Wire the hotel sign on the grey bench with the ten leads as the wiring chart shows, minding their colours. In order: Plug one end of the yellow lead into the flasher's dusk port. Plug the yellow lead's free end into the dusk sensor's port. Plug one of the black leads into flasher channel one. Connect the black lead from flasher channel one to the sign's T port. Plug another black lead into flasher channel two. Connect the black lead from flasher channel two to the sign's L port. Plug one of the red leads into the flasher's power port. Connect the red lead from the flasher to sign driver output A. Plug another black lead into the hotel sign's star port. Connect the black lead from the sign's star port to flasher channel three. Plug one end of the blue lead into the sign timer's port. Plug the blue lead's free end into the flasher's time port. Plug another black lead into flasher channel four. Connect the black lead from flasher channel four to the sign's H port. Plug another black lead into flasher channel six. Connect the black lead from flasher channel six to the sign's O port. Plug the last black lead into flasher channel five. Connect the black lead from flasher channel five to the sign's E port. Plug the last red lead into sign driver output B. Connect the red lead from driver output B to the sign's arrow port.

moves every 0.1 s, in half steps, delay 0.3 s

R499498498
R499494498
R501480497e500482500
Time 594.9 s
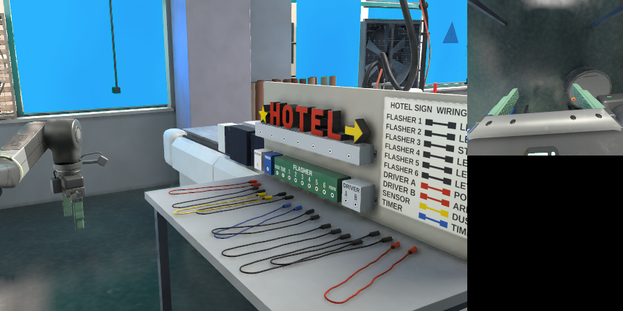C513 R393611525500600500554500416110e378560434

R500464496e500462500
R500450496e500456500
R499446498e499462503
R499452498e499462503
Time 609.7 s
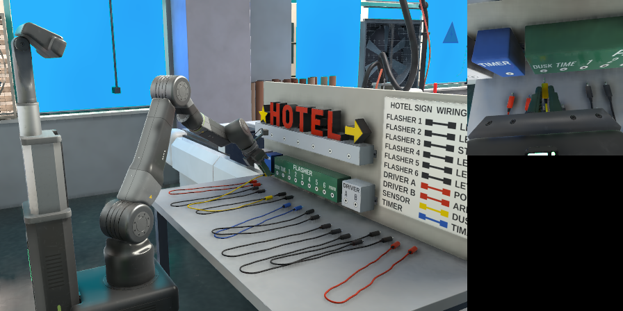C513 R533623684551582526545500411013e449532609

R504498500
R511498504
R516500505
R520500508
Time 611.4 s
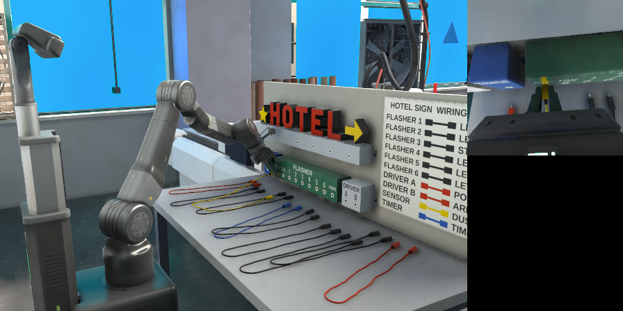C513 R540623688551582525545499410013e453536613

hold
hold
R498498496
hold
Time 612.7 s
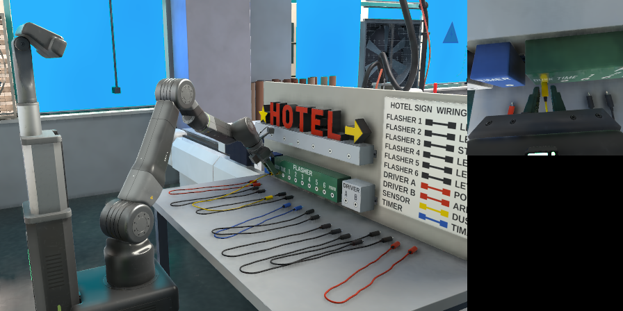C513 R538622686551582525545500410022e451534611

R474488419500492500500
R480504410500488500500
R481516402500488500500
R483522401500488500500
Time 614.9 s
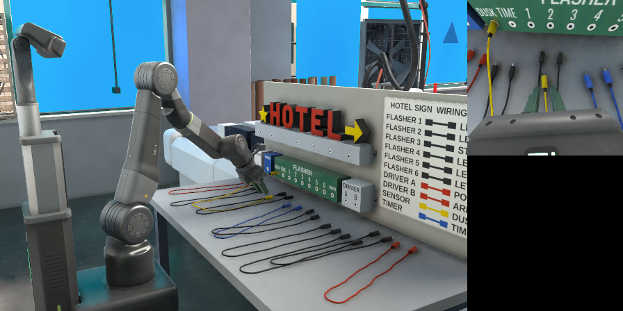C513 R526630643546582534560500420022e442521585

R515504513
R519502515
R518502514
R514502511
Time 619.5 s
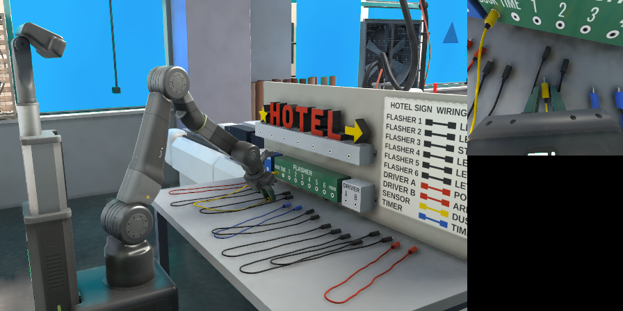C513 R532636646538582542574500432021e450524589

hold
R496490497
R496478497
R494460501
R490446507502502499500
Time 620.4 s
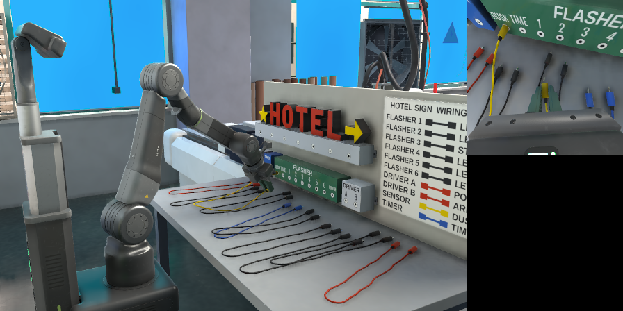C513 R531626647539582542573500431012e446522585

R479434566500512500500
R477442571500512500500
R475456577500512500500
R473470582502510499500
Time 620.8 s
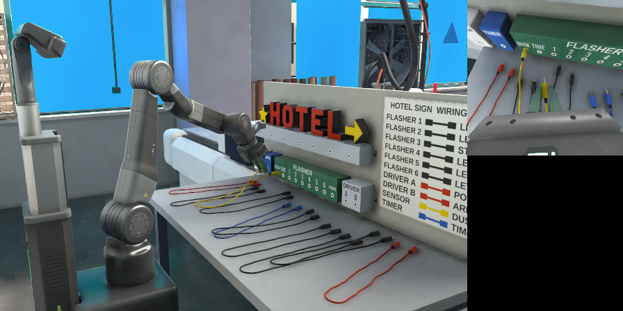C513 R526610658542582538567500426012e438520583

R472484587502510499500
R471494590500512500500
R472506592500512500500
R471514590500512500500
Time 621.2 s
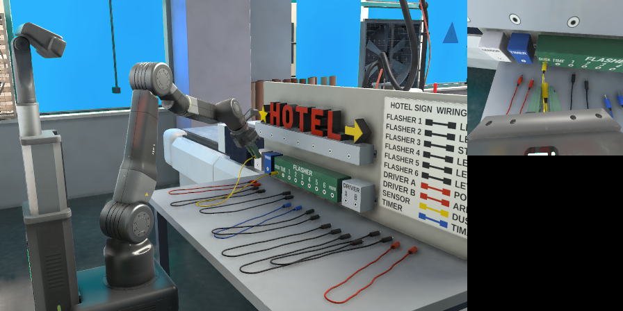C513 R521602676545582534560500420012e437521590

R472524587501512502500
R474532584503510501500
R479540575502510499500
R484544568500510500500
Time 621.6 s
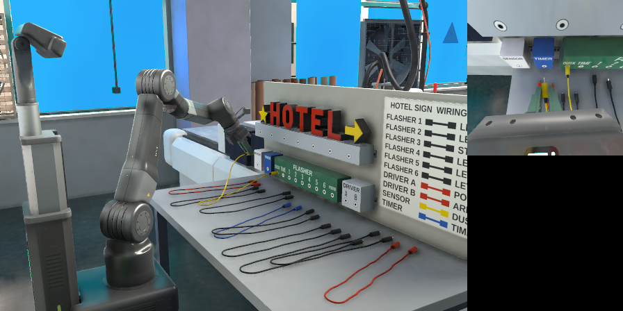C513 R514604697548583529552499415012e438527604

R496544555500506500500
R508544543502504499500
R515538526
R519530515
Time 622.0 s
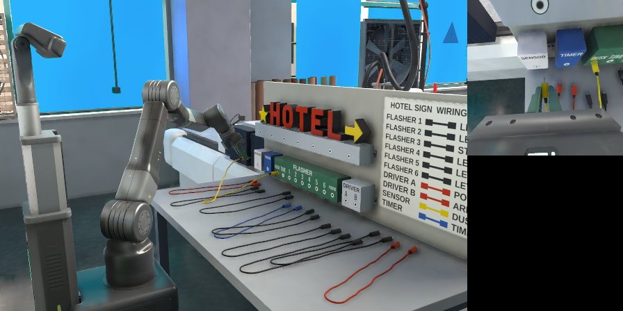C513 R510613714550583525545500411012e439536620

R514518506
R510510502
R504504500
hold
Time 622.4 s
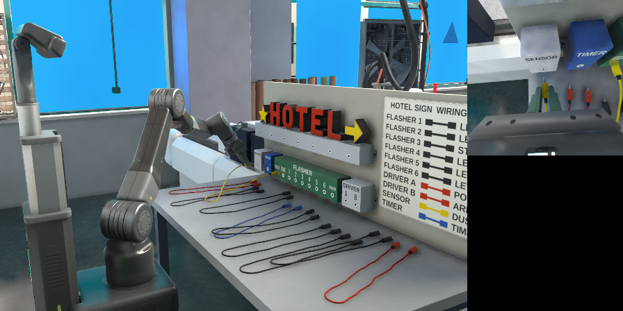C513 R514622720551583525544500410012e442543628

hold
hold
hold
R504498500
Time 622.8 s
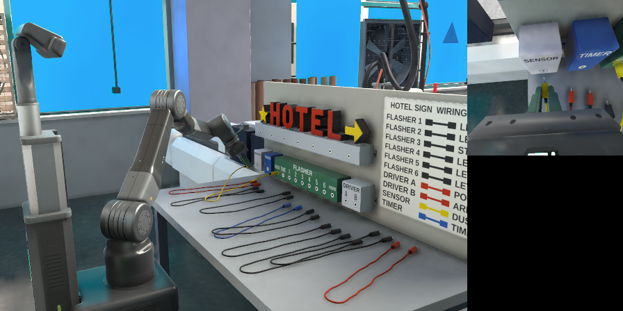C513 R515623720551582525544500410012e443545629

R510498502
R516500505
R521498507501500497500
R522496509
R520498508
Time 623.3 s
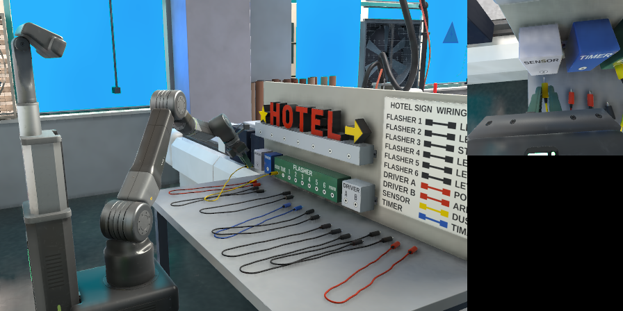C513 R516623721551582525544500410012e444545630

R524498508
R525498510503500496500
R527498509
R524498508
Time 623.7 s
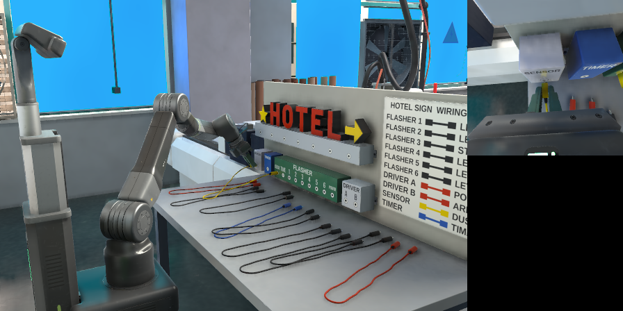C513 R520623723551582525544500410012e446548632

hold
R522498509
hold
hold
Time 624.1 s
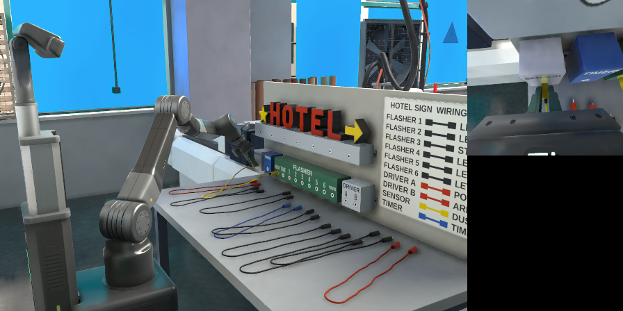C513 R521623724551583525544500410012e447550634

R510498502503500496500
R498498496503500496510
R497498495502502499509
R499498494502502499500
hold
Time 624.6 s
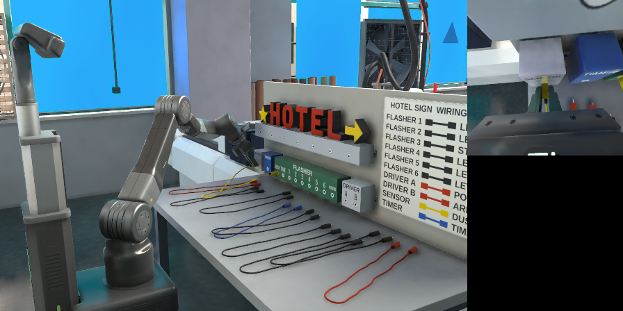C513 R521623724550583525544500410012e447550633

hold
hold
hold
hold
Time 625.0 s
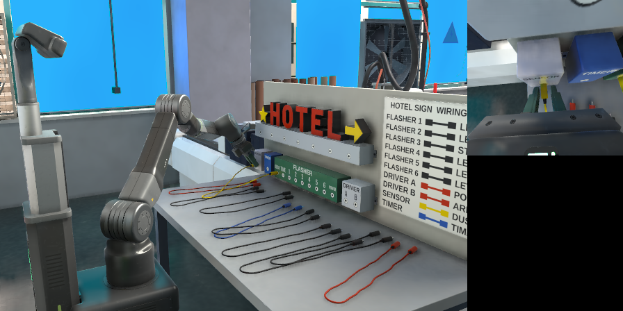C513 R522623723551582525544500410021e447549633

hold
R491492495
R484484490
R472472478
R466466468
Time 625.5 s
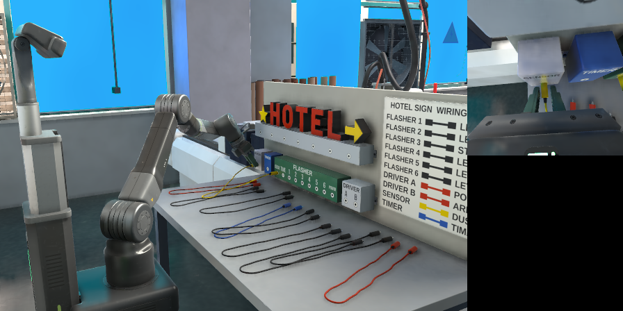C513 R521623723551582525544500410021e446549633

R469466451500502500500
R482472435500504500500
R502480419500506500500
R524490408500506500500
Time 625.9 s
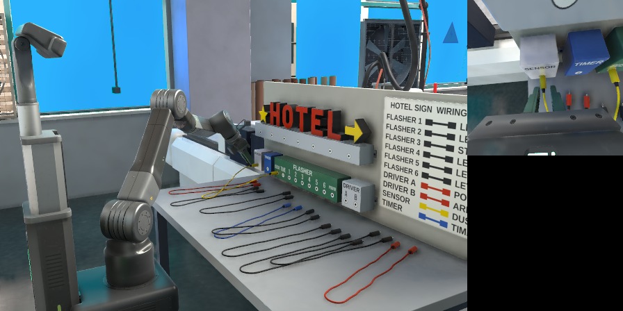C513 R516618719551582525544500410021e443543628

R539496403500506500500
R545498400500508500500
R546498399500510500500
R546502399497508499500
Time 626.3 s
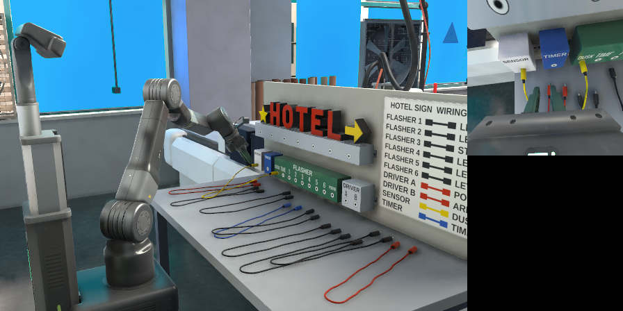C513 R516614703552582524540501409021e441534615

R548510403499508498500
R548518407500508500500
R548530416500508500500
R545540429500508500500
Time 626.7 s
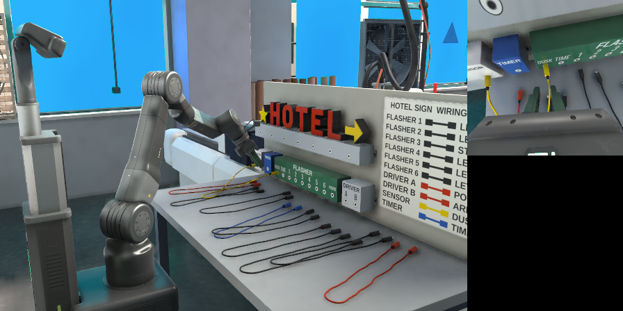C513 R527614681554582520535500406021e443528604

R542542448
R534536465500504500500
R522526482
R513514494
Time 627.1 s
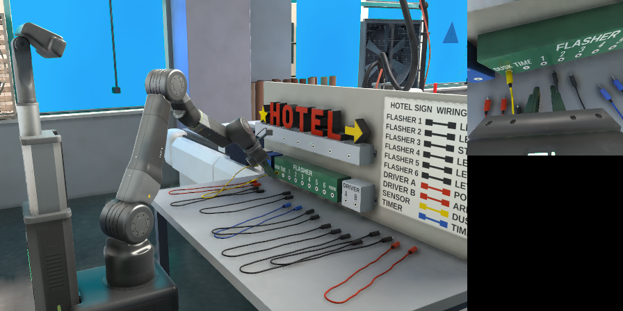C513 R537621663555582517529500404021e448527599

R506506499
hold
R500498500
hold
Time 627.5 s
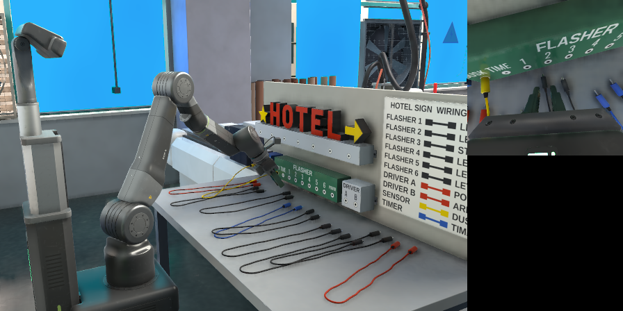C513 R543628658555582516528500404021e452529600

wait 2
R504508500500494500500
R513520503499488498500
R520530504499486498500
R521532506500488500500
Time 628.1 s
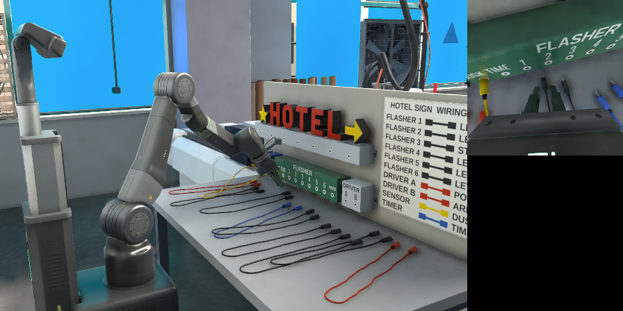C513 R544628658555582516528500404021e453529600

R516524505
R508516503500498500500
R503506501
hold
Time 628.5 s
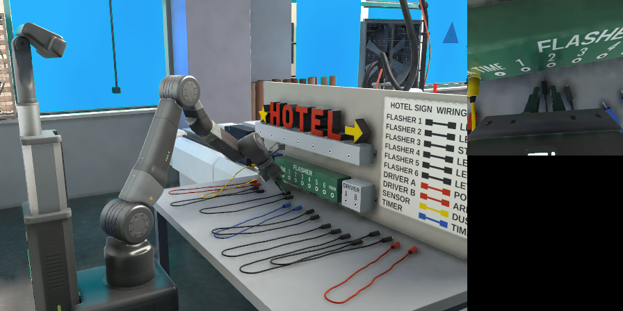C513 R548634660554582521537500407021e457532603

hold
R499498498500500500479
hold
hold
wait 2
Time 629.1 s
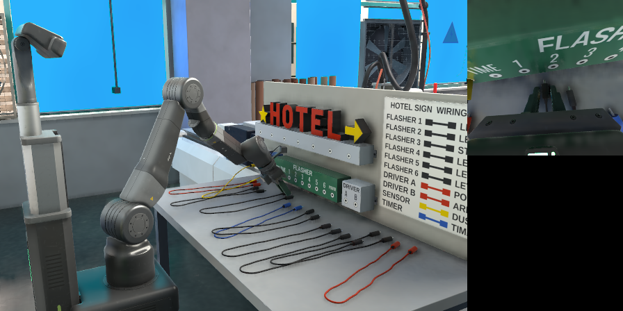C513 R549636661553582521537500407021e459534604

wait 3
R494492496
R488482493
R479470490
R471458490500498500500
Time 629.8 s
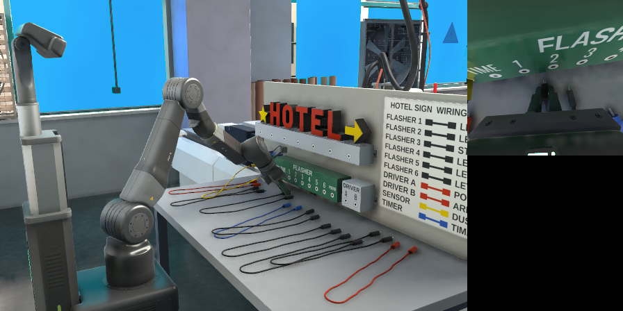C513 R549636661553582521537500407012e459534604

R463446493500496500500
R462438499501494502500
R469444504501492502500
R480456510500492500500
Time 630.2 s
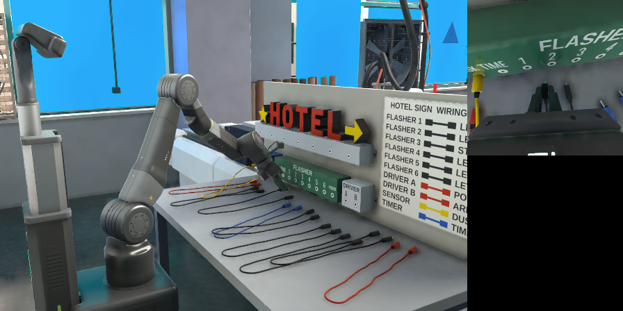C513 R545630659553582521538500407012e454530600

R495478516500494500500
R508500516500496500500
R515516513
R518520509
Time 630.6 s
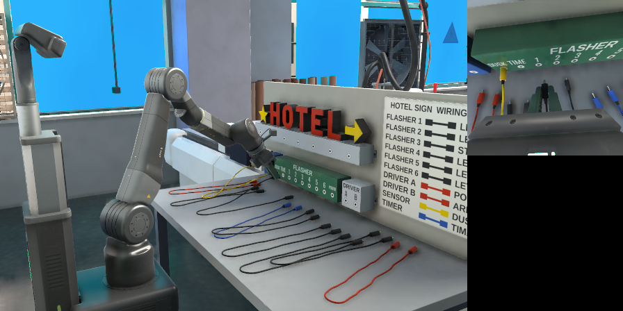C513 R538619660552582525543500410012e447525595

R513518505
R508510503
R503502501
hold
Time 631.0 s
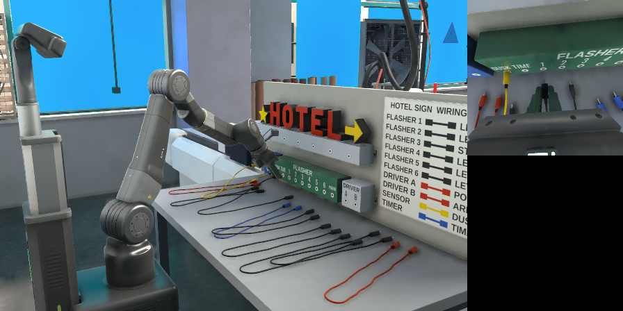C513 R541621663551582525544500410012e450527598

R499500498
hold
hold
hold
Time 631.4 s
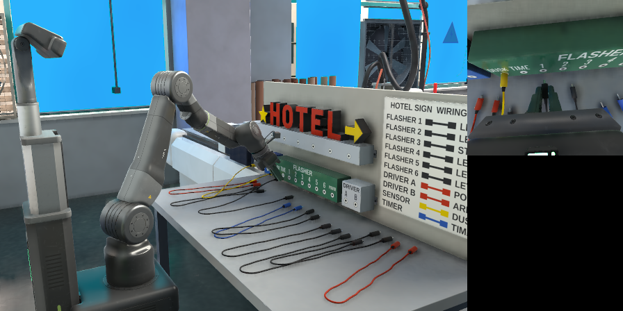C513 R542623664551582525544500410012e451528599

R503498501
R509498505
R517498507
R520498508
R521498510
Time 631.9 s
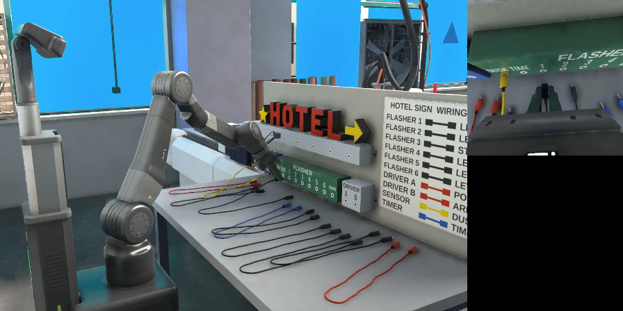C513 R543623664551582525544500410012e451528599

R521498510501498497500
R520498508
R522496509
R523496511503500496500
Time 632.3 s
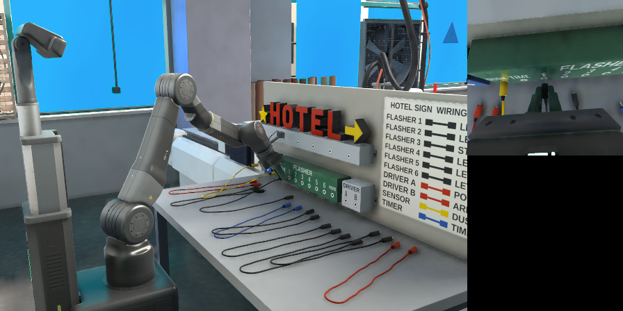C513 R547623667551582525544500410012e454530602

R521496510
hold
R521498510
hold
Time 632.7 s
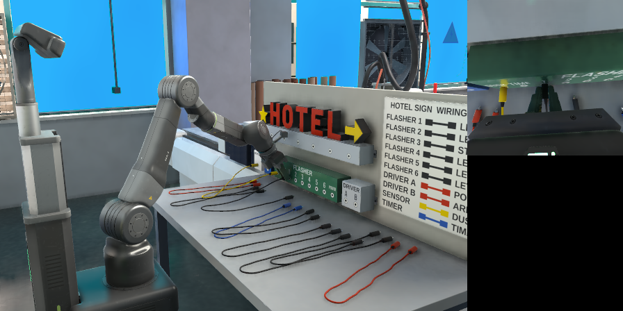C513 R549623668551583525545500411012e456532603

hold
R508498503503500496500
R499498498503500496510
R496498497501500497509
hold
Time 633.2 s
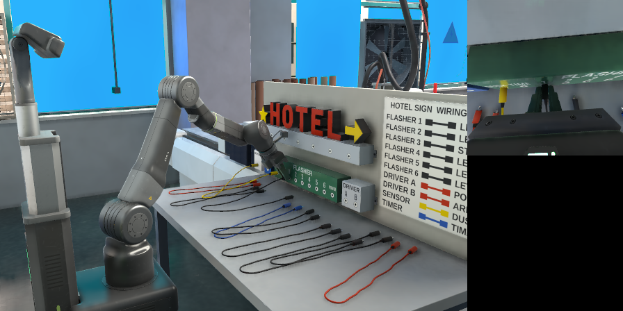C513 R550623668550583525545500411012e457532603

R498498496502500499500
hold
hold
hold
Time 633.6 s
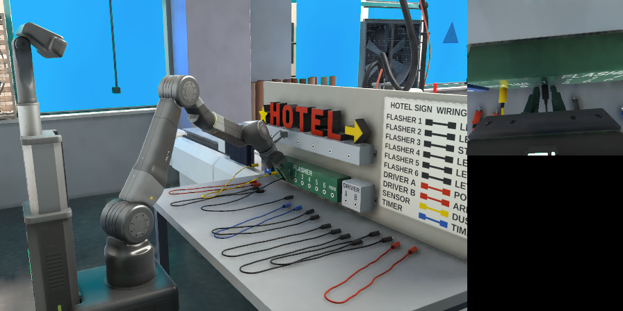C513 R550623668551582525545500410021e456532603

hold
hold
hold
R493492495
R484484490
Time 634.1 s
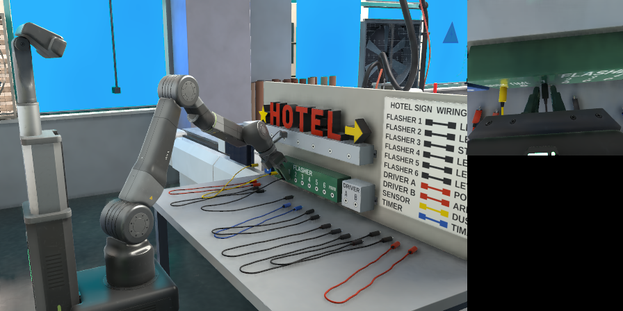C513 R549623668551582526545500411021e456531603

R472474483
R463468474
R464468458500498500500
R472474443
R486486431500498500500
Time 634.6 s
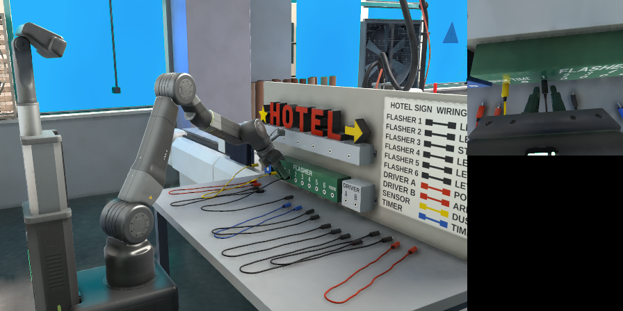C513 R546620666551582526545500410021e453529600

R498502428500496500500
R508522438
R515538453500498500500
R516546474
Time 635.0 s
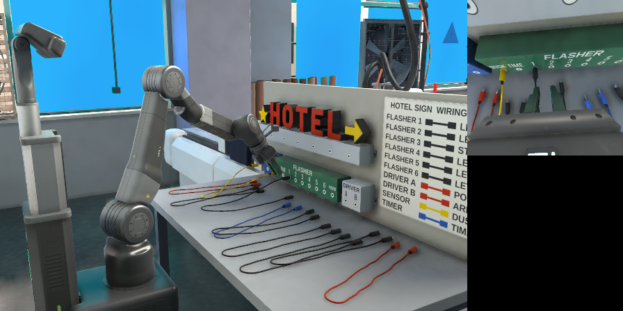C513 R540615654551582526546500411021e446523590

R513544491
R510532497
R504520500
R501508502
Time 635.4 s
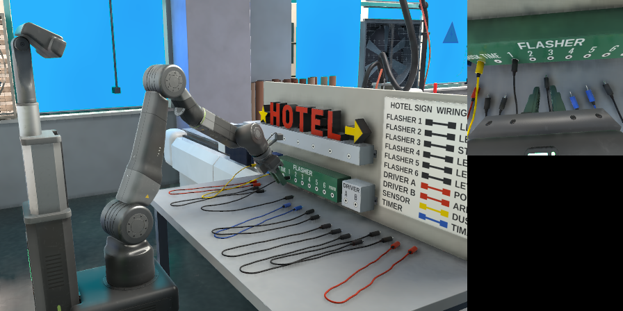C513 R543622644550582528548500412021e448523588

R500502500
hold
hold
hold
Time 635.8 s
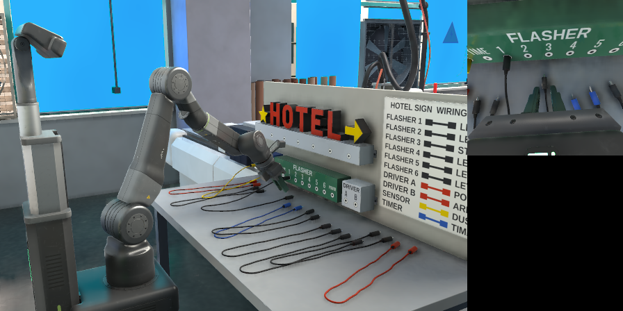C513 R545628644550582527548500412021e451525590

R504510505
R511520508500498500500
R516528510
R518530509
R515526508
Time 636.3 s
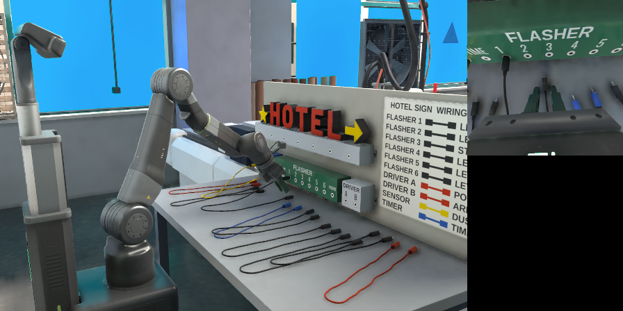C513 R546630645550582527548500412021e452526591

R509516505
R504504500
hold
R499498498
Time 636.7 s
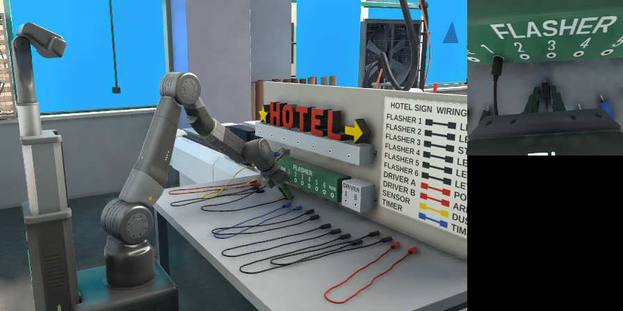C513 R549636647550582528548500412021e458529595

R497500499500500500479
hold
hold
R499498498
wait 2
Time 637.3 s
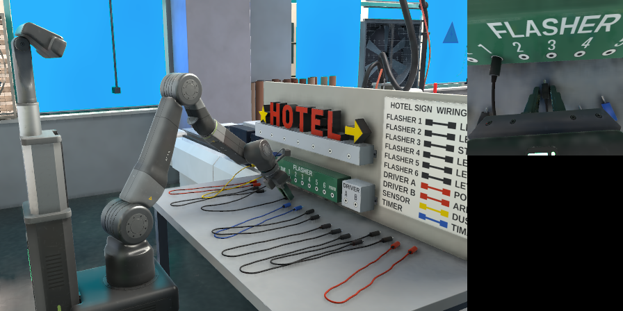C513 R550636647550582528548500412021e458530596

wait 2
R494490496
R488480493
R479466488
R473450486
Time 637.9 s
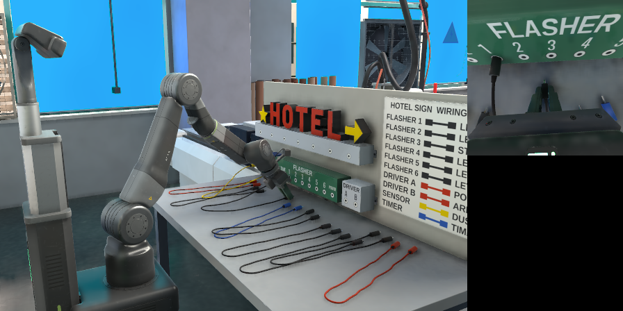C513 R550636647550582528548500412012e458530596

R474432488
R479418493500502500500
R487408502
R496402506500502500500
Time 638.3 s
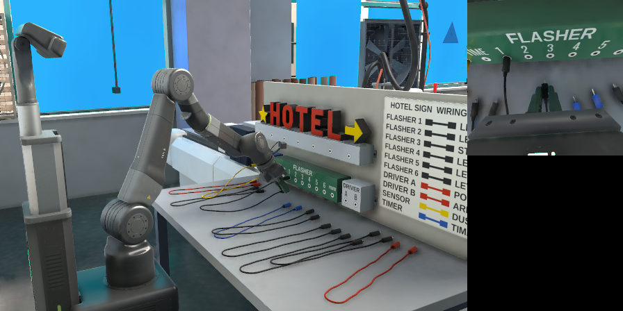C513 R546629645550582528548500412012e453526591

R503400510498504501500
R506400513
R510410515500502500500
R513424514
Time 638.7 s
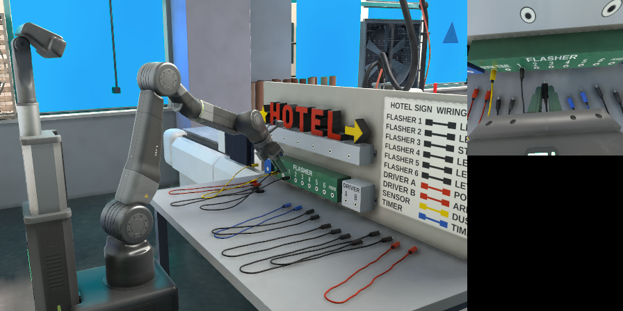C513 R543607645551582527547500412012e444521584

R515444513500502500500
R517464512
R513482509
R509494505
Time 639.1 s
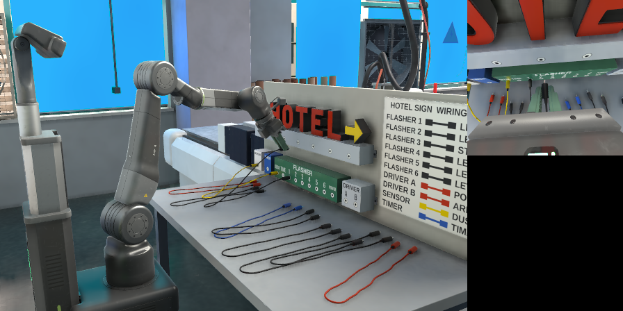C513 R546588649551582526545500411012e442520583

R505500502
hold
hold
hold
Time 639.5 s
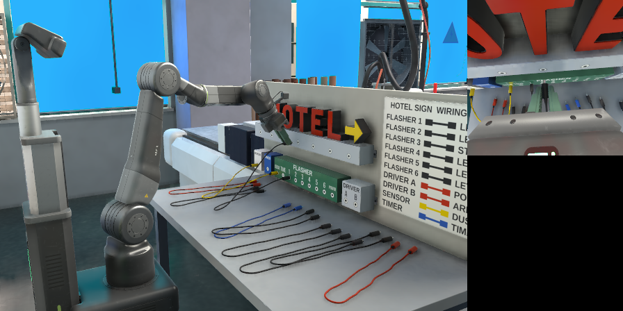C513 R549585651551582525545500411012e444521584

R503498501
R509498505
R515500508502502499500
R519500511
R521498510
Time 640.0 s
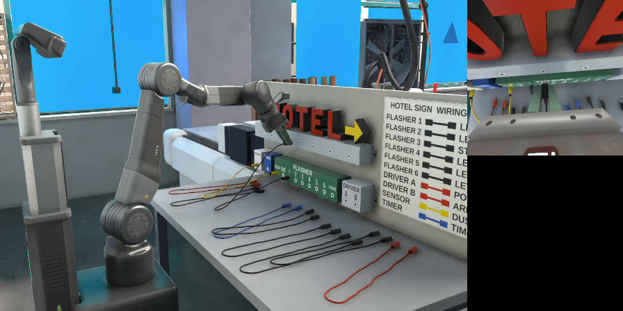C513 R550585651551582525545500411012e444522585

R521498510
R520498508501500497500
R521498507
R522498509
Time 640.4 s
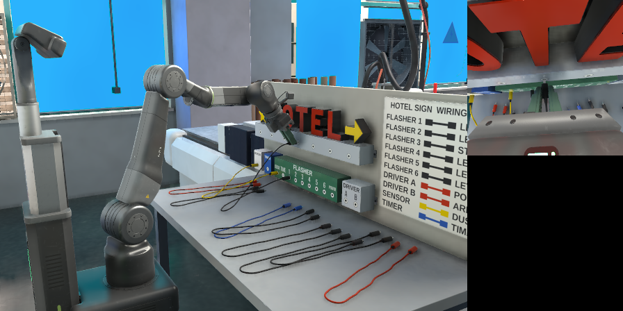C513 R554586654551582525544500410012e448523588

R520498508503500496500
R521498510
hold
hold
